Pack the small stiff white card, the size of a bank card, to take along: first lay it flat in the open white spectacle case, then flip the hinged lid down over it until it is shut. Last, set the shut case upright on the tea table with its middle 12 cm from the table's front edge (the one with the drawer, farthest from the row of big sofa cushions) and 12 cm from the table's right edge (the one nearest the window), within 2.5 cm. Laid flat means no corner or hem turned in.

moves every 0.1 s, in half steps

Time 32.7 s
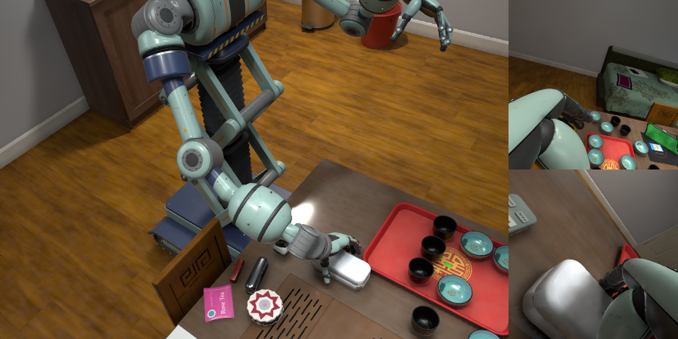C545 R536766423525595483560499580096t515488623i521606624m504606625r487607622e451688455 L589649504472568432406495533096t515512623i521394624m504394625r487393622e566679598

R495502504
hold
hold
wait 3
R498494503
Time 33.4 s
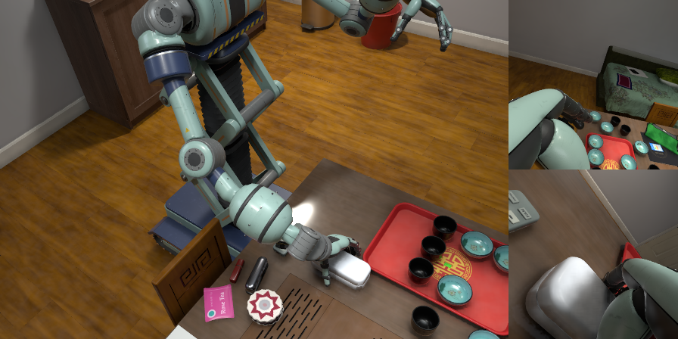C545 R536767423524595482560499580096t515488623i521606624m504606625r487607622e451688455 L589649504472568432406495534096t515512623i521394624m504394625r487393622e566679598

hold
hold
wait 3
Rt500502501
Rt500510502i500497501m500496500r500496500
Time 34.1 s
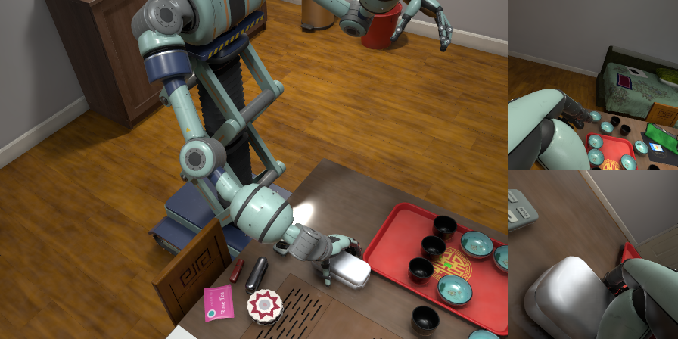C545 R537767422524595482560499580096t515488623i521606624m504606625r487607622e452688455 L589649504472568432406495534096t515512623i521394624m504394625r487393622e566679598

Rt500513502i500493502m500493500r500493500
Rt500514501i500490501m500490500r500490500
Rt500511500i500489500m500489500r500490500
Rt500509500i500490500m500489500r500489500
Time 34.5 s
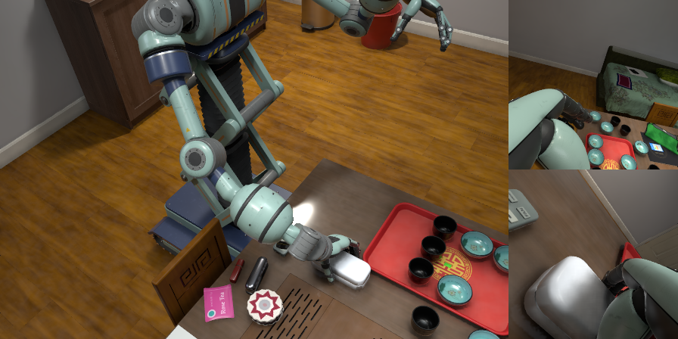C545 R537767422524595482560499580074t515505625i521593626m504594625r487595622e452688455 L589649504472568432406495534096t515512623i521394624m504394625r487393622e566679598

Rt500509500i500491500m500489500r500489500
Rt500506500i500490500m500489500r500489500
Rt500505500i500491500m500495500r500495500
Rt500504500i500502500m500501500r500500499
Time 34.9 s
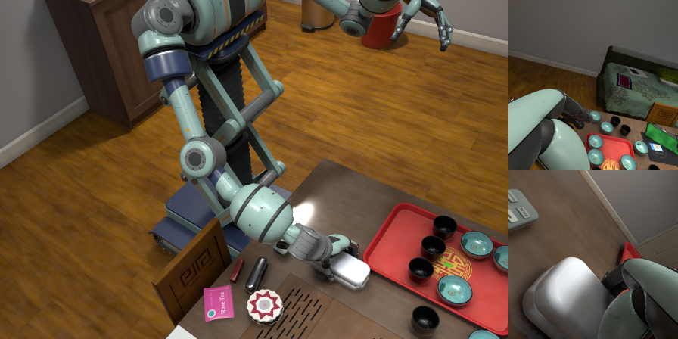C545 R537767422524595482560499580063t515508625i521585626m504585626r487585622e452688455 L589649504472568432406495534096t515512623i521394624m504394625r487393622e566679598

Rt500512499i500501500m500501499r500499500
Rt500518498i500498500m500499499r500499500
Rt500515498i500494500m500496499
Rt499514499i500491500m500493500
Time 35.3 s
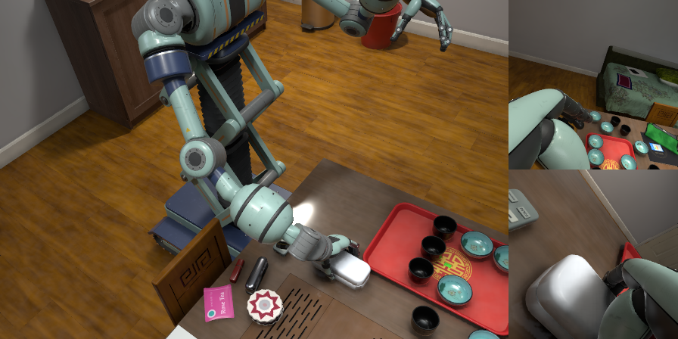C545 R537767422524595482560499580062t516512624i521588626m504588625r487588622e452688455 L589649504472568432406495534096t515512623i521394624m504394625r487393622e566679598

hold
hold
R496472507i500493500
R497448512
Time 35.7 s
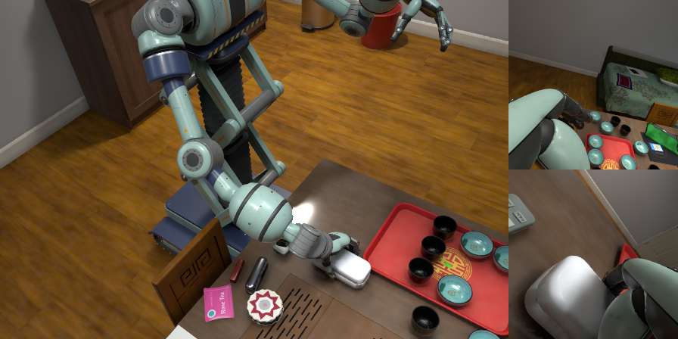C545 R537763423524595482560500580061t516511625i521587626m504587626r487587622e450688454 L589649504472568432406495534096t515512623i521394624m504394625r487393622e566679598

R498432525e480488483
R501430543
R504452571
R508482595
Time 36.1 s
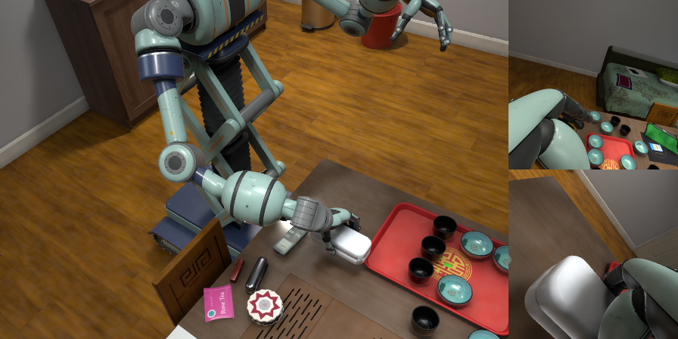C545 R538752435524595482560500580061t515511625i521587626m504587626r487587622e439688451 L589649504472568432406495534096t515512623i521394624m504394625r487393622e566679598

R509498605
R509500605500500500500
R508502610
R511500606
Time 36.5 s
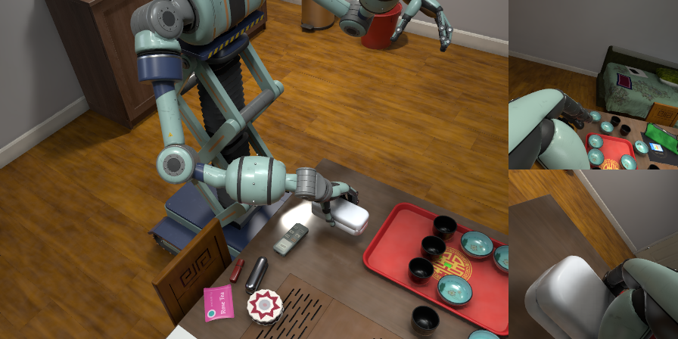C545 R540752459524595482560500580061t515511625i521587626m504587626r487587622e436693456 L589649504472568432406495534096t515512623i521394624m504394625r487393622e566679598

R510500608
R510500608
R510504604
R509512598
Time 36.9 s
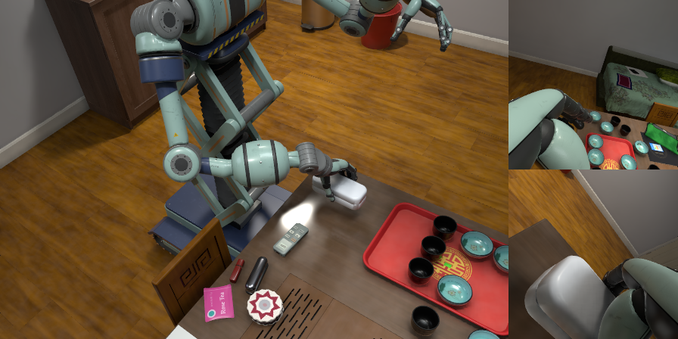C545 R543753482524595482560500580061t515511625i521587626m504587626r487587622e437699463 L589649504472568432406495534096t515512623i521394624m504394625r487393622e566679598

R504528579
R502544553
R501548532
R499542516t498515498m500495499r501498500
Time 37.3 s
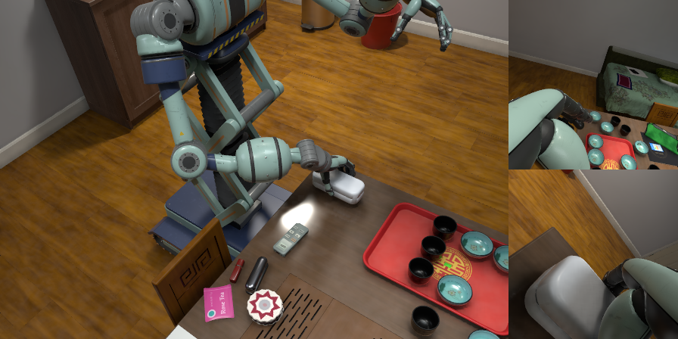C545 R544763492524595482560500580061t515511625i521587626m504587626r487587622e439704471 L589649504472568432406495533096t515512623i521394624m504394625r487393622e566679598

R497524508
R498506503
hold
hold
R497500501
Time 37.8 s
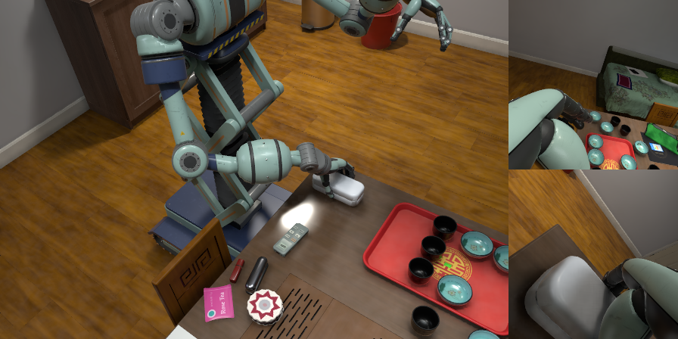C545 R544765492524595482560500580061t514511624i521587626m504587625r488587622e439704472 L589649504472568432406495534096t515512623i521394624m504394625r487393622e566679598

R497504501
R496506502t501515499
R498504503
R499504502
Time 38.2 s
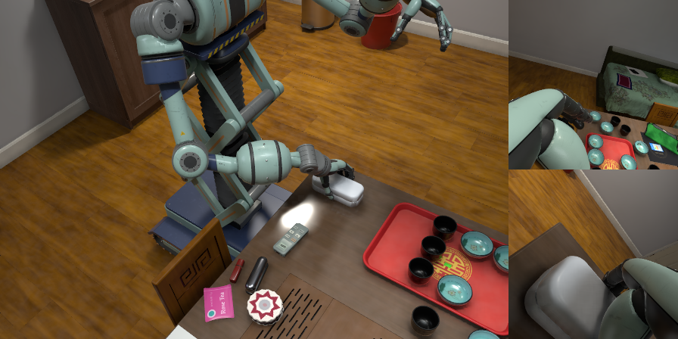C545 R544767492524595482560500580061t515511624i521587626m504587625r488587622e439704473 L589649504472568432406495534096t515512623i521394624m504394625r487393622e566679598

R497506501
R497496501
hold
hold
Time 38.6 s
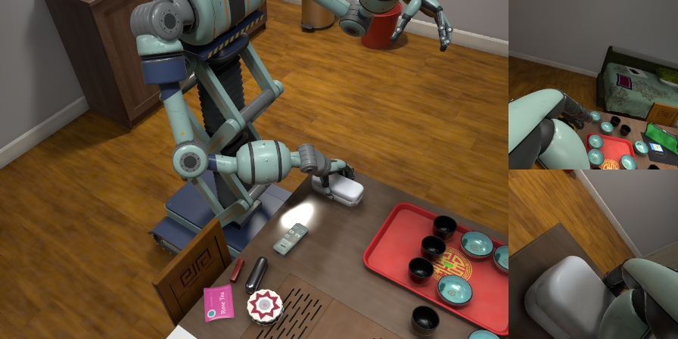C545 R544767492524595482560500580061t515511624i521587626m504587625r488587622e439704472 L589649504472568432406495534096t515512623i521394624m504394625r487393622e566679598

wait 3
Rt500510499i500496500m501497500r500499500
Rt500502500i500499500m500499500
Rt500499500i500501500m500501500r500501500
hold
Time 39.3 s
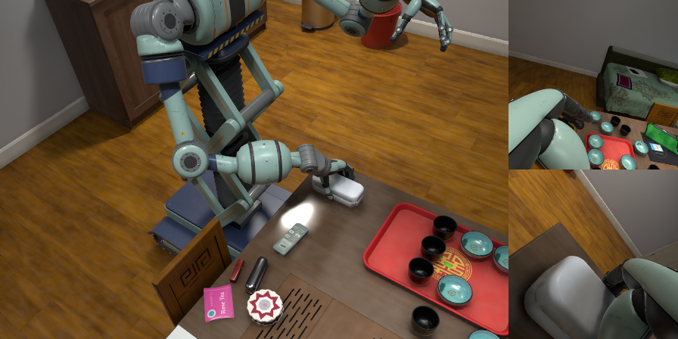C545 R544766492524595482560500580064t515509624i521588626m504588625r488588622e439704472 L589649504472568432406495534096t515512623i521394624m504394625r487393622e566679598

Rt500499500i500501500m500501500r500502500
Ri500501500m500501500r500502500
Rt500497500i500504500m500504500r500504500
Rt500491500i500507500m500507500r500507500
hold
Ri500503500m500503500r500503500
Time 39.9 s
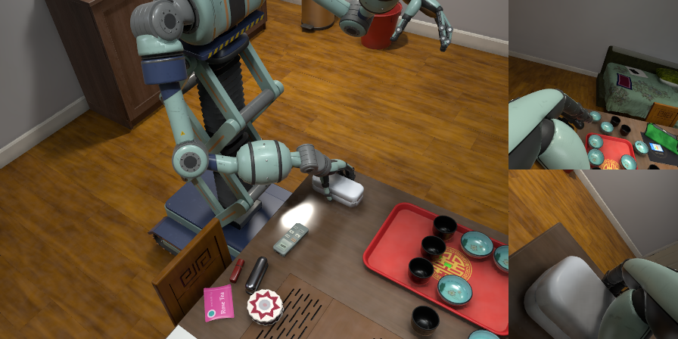C545 R544766492524595482560500580078t515501625i521595626m504594625r488595622e439704472 L589649504472568432406495534096t515512623i521394624m504394625r487393622e566679598

Ri500499500
Ri500499500
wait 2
R494482506t500497500i500503500m500502500r500503500
R487462509500498500500t500495500i500505500m500504500r500505500
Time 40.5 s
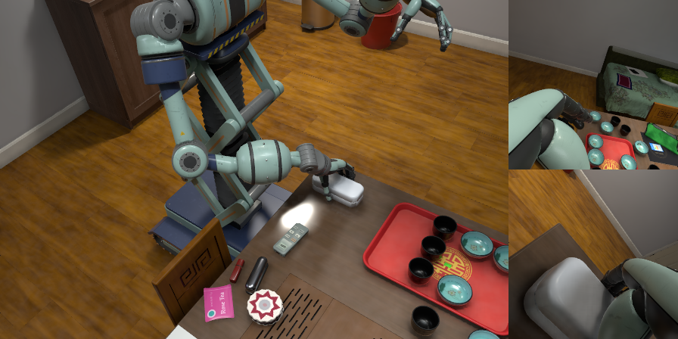C545 R544765493524595482560500580081t515499624i521595626m504595625r488596622e439704472 L589649504472568432406495534096t515512623i521394624m504394625r487393622e566679598

R484448511m500504500
R481438512
R474432512
R467428507
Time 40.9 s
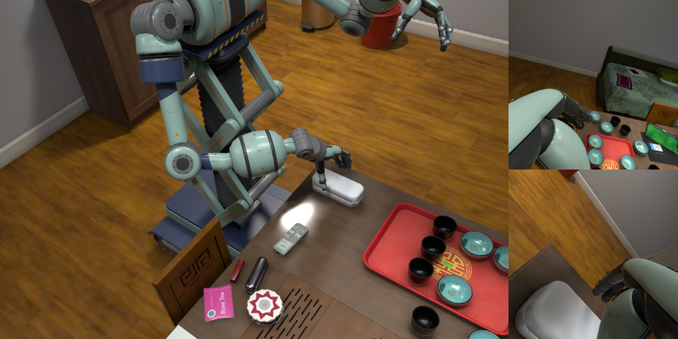C545 R539752495524595482559500581090t515494624i521599626m504599625r488600622e435703468 L589649504472568432406495534096t515512623i521394624m504394625r487393622e566679598

R460430503
R460434500
R467446500
R476462501
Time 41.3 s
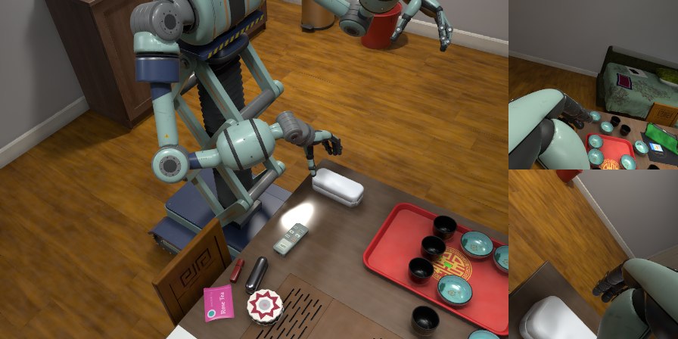C545 R532738494524595482559500581090t515494624i521599626m504599625r488600622e428700463 L589649504472568432406495534096t515512623i521394624m504394625r487393622e566679598

R486480503
R494494501
hold
hold
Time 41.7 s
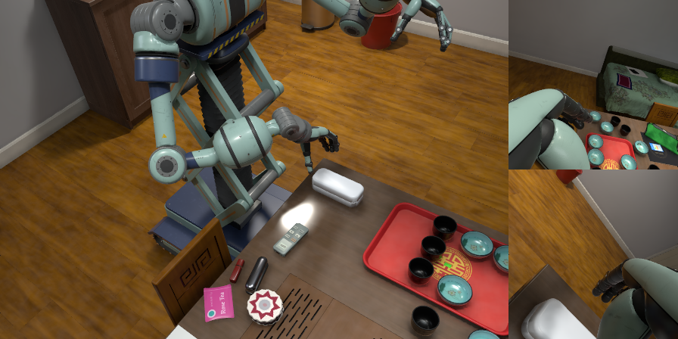C545 R530735495524595482559500581090t515494624i521599626m504599625r488600622e427699462 L589649504472568432406495534096t515512623i521394624m504394625r487393622e566679598

hold
hold
hold
hold
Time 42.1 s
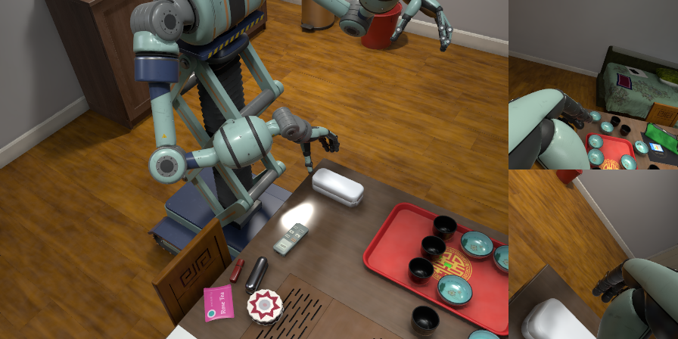C545 R530735495524595482559500581090t515494624i521599626m504599625r488600622e427699462 L589649504472568432406495534096t515512623i521394624m504394625r487393622e566679598

hold
hold
hold
hold
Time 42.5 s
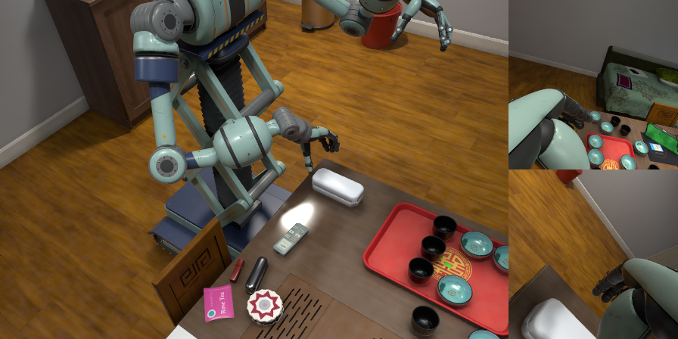C545 R530735495524595482559500581090t515494624i521599626m504599625r488600622e427699462 L589649504472568432406495534096t515512623i521394624m504394625r487393622e566679598

done
